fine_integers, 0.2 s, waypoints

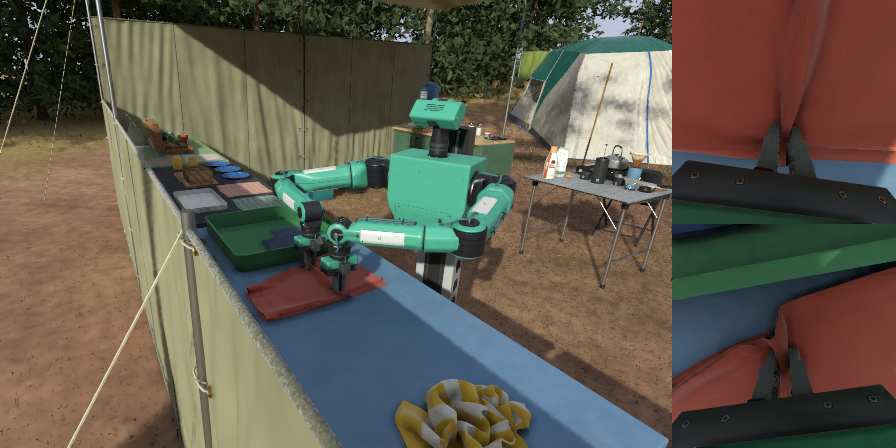R 530 -248 17, 1 2 -100, -91 41 0, 13. L 614 -70 17, 0 0 -100, -91 41 0, 11. Base. Camera 1581 569 670, -78 -53 -34, -57 82 3
53045,-24783,1690,-16999,26242,187,1285,61387,-7013,1663,-16980,26400,56,1148,0,0,0

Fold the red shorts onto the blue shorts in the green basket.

53073,-24825,2656,-16899,26396,128,635,61414,-7074,2589,-16886,26446,128,535,80,25,1
